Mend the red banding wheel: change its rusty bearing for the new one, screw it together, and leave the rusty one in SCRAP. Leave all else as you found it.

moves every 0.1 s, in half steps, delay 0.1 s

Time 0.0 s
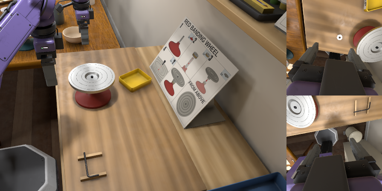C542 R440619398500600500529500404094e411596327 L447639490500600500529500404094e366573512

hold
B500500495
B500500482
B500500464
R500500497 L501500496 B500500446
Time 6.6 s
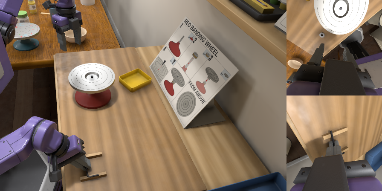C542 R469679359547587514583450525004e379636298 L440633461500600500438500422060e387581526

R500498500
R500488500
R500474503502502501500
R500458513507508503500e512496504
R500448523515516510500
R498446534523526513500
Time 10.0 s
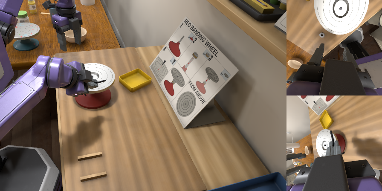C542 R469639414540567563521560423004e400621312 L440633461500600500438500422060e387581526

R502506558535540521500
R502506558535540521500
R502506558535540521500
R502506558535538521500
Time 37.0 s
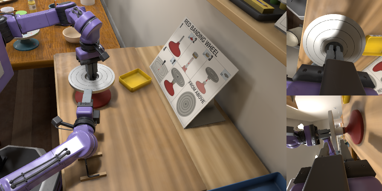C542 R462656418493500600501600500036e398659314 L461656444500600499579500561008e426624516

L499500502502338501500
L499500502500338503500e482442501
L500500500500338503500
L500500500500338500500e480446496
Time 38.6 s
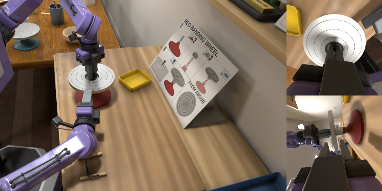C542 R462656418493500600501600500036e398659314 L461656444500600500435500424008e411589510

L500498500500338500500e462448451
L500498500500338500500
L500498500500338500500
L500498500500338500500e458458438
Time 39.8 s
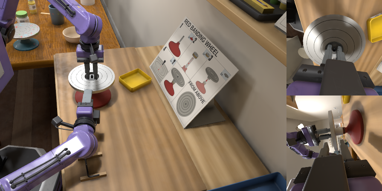C542 R462656418493500600501600500036e398659314 L461655444500600499598500519013e393571483

L502500501501498498500e502500504
L500500503500544500500
L499500502500592500500
L499500502500630500500
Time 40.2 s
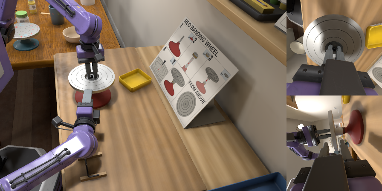C542 R462656418493500600501600500036e398659313 L461655444500600499596500528013e392571482

L500500500500652500500e537522571
L500500500500658500500
L500500500501660498500e545534575
L502500501501662498500
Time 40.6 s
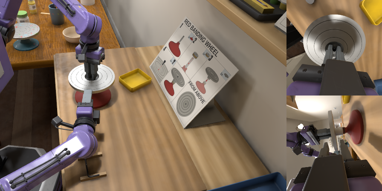C542 R462656418493500600501600500036e398659313 L461655444500600499591500459013e397574491

L502500501500662500500
L502500501500662500500e544548564
L500500500500660500500
L500500500500660500500
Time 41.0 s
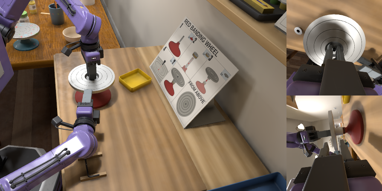C542 R462656418493500600501600500036e398659313 L461655444500600500530500405013e404579501

L500500500500660500500e539556550
L500500500500662500500
L502500501500662500500
L502500501500662500500e535558536
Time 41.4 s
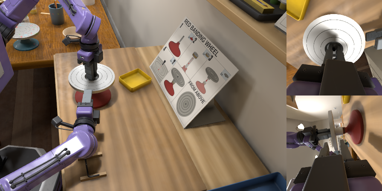C542 R462656418493500600501600500036e398659313 L461655444500600500450500413013e410587509

L502500501500662500500
L500500500500662500500e531560528
L500500500500662500500
L500500500500662500500e528560520
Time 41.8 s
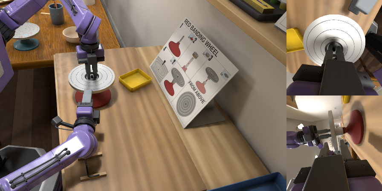C542 R462656418493500600501600500036e398659313 L461655444500600500402500480013e415596514

L500500500500662500500
L500500500500662500500e527562514
L502500501500660500500
L500500500500660500500
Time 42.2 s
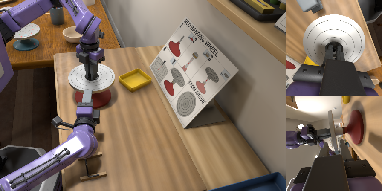C542 R462656418493500600501600500036e398659313 L461655444500600500419500559013e419604516

L502500501500660500500e522558505
L500500500498662499500
L500502500500662500500e520566504
L500502500500662500500
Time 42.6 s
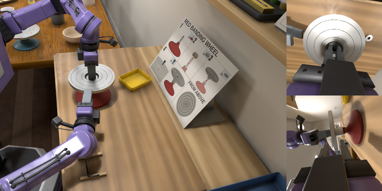C542 R462656418493500600501600500036e398659313 L461655444500600500489500599013e422613517

L500502500500662500500
L500500500500662500500e516560493
L500500500500662500500
L500500500500662500500
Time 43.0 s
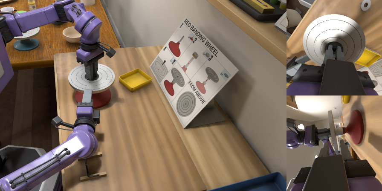C542 R462656418493500600501600500036e398659313 L461655444500600500567500574013e425621517

L500500500500654500500e514558483
L500500500500616500500
hold
hold
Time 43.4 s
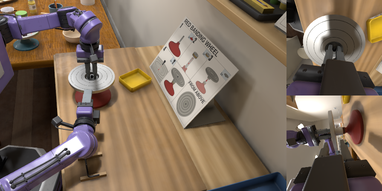C542 R462656418493500600501600500036e398659313 L461655444500600500600500504013e427630514

L500500500500510500500
hold
hold
hold
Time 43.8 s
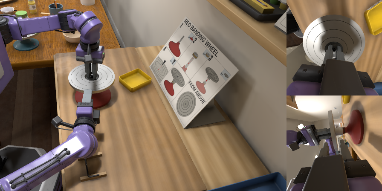C542 R462656418493500600501600500036e398659313 L461655444500600500600500491013e428632514

L500500500500500500487
hold
hold
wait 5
L500500500500492500500
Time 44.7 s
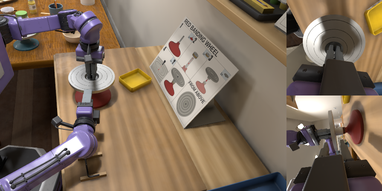C542 R462656418493500600501600500036e398659313 L461655444500600500600500491008e428632514

L500500500500454500500
L500500500500408500500
L500500500500370500500e490450512
L500500500500348500500
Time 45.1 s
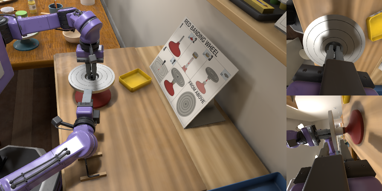C542 R462656418493500600501600500036e398659313 L461655444500600500599500516008e427630515

L500500500500342500500e486442511
L500500500500338500500
L500500500500338500500e482440506
L500500500500338500500
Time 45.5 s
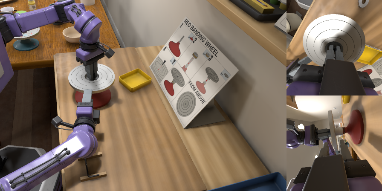C542 R462656418493500600501600500036e398659314 L461655444500600499557500582008e425621517

L500500500500338500500e480444502
L500500500499338502500
L500500500499338502500e480446496
L500500500499338502500
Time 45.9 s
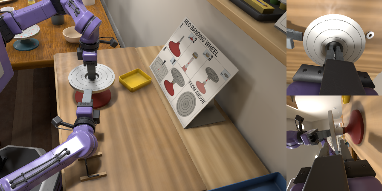C542 R462656418493500600501600500036e398659313 L461655444500600500477501597008e422612517

L498500499500338500500e478444492
L498500499502338501500
L498500499502338501500e476444485
L498500499499338502500
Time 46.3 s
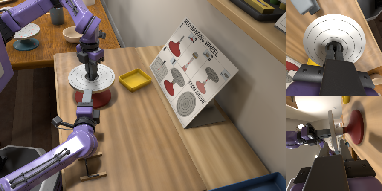C542 R462656418493500600501600500036e398659314 L461655444500600500412500548008e419604516

L498500499500338500500e472446480
L500500500500338500500
L500500500500338500500
L500500500499338502500e467444468
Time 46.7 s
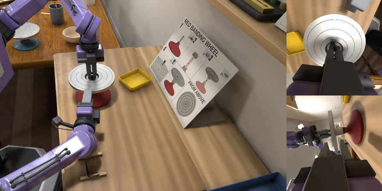C542 R462656418493500600501600500036e398659314 L461655444500600500406500467008e415595513

L500500500500338500500
L500500500500338500500e466448462
L500500500500338500500
L500500500500338500500
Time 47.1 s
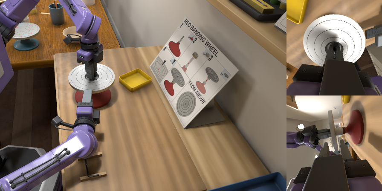C542 R462656418493500600501600500036e398659314 L461655444500600500462500408008e409586508

L500500500500338500500e460452447
L500500500500338500500
L500500500500338500500
L500500500500338500500e458462435
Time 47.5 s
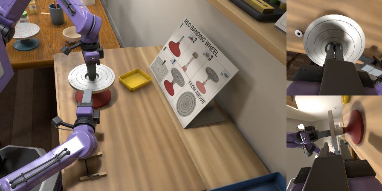C542 R462656418493500600501600500036e398659314 L461655444500600500533500406008e403579501

L500500500500338500500
L500500500500338500500
L500500500500338500500e460474426
L500498500500346500510
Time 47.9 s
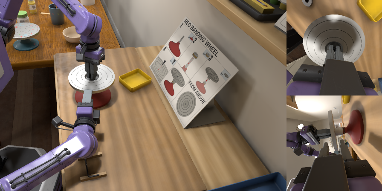C542 R462656418493500600501600500036e398659313 L461655444500600499596500472008e397573491

L500498500500386500505
L500498500500430500500
hold
L500500500500498500500
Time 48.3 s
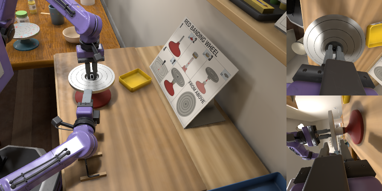C542 R462656417493500600501600500036e398659314 L461655444500600499596500530013e392571482

L500500500500544500500
L500500500501592498500e525510546
L499500502501632498500
L499500502501652498500
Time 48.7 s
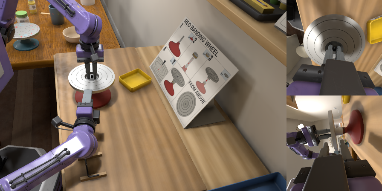C542 R462656417493500600501600500036e398659313 L461655443500600499600500508013e393571483

L500500503500658500500e542528575
L500500500500660500500
L502500501500662500500e546540573
L502500501500662500500
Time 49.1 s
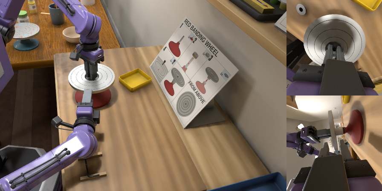C542 R462656418493500600501600500036e398659313 L461655444500600500574500433013e399575494

L502500501500662500500e544548564
L500500500500660500500
L500500500500660500500e541554554
L500500500500660500500
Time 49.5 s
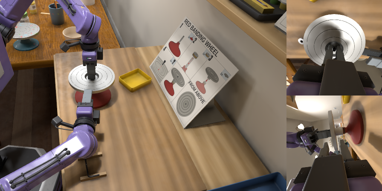C542 R462656418493500600501600500036e398659313 L461655444500600500500500400013e405581503

L500500500500662500500
L502500501500662500500e537558540
L502500501500662500500
L500500500500662500500
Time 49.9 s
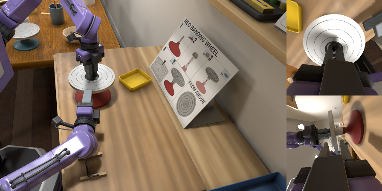C542 R462656418493500600501600500036e398659313 L461655444500600500425500433013e411589510

L500500500500662500500e531560528
L500500500498662499500
L500500500498662499500
L502500501500660500500e527560517
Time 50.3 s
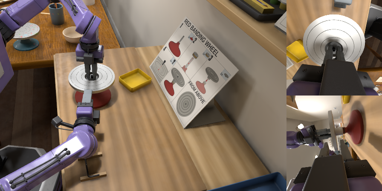C542 R462656418493500600501600500036e398659313 L461655444500600500401500511013e416598514

L500500500500660500500
L500500500500662500500
L500502500500662500500e525560507
L500500500500662500500
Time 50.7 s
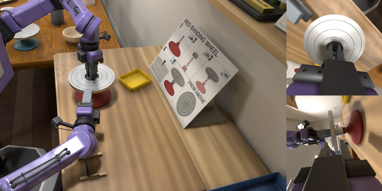C542 R462656418493500600501600500036e398659313 L461655444500600500441500581013e420606516

L502500501498662499500
L500500500498662499500e520562501
L500500500498662499500
L500502500501654498500
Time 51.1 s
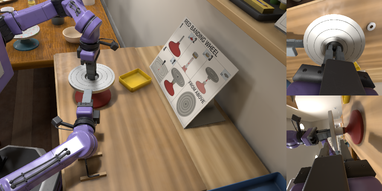C542 R462656418493500600501600500036e398659313 L461655444500600499521501598013e423615517

L500500500501614498500
L500502500500570500500
L500500500
hold
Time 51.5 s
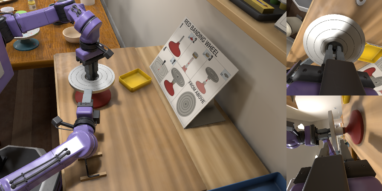C542 R462656418493500600501600500036e398659313 L461655444500600500572500570013e425621517

L500500500500502500500
Le502508501
hold
hold
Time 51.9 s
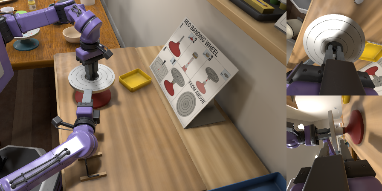C542 R462656418493500600501600500036e398659313 L461655444500600500573500568013e425622516

hold
hold
L500500500500500500487
hold
hold
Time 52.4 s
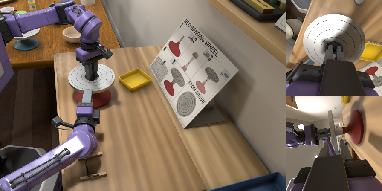C542 R462656418493500600501600500036e398659314 L461655444500600500573500568009e426623516

hold
L500500500500492500500
L499500502500454500500
L499500502500408500500
L499500502500370500500e485452506
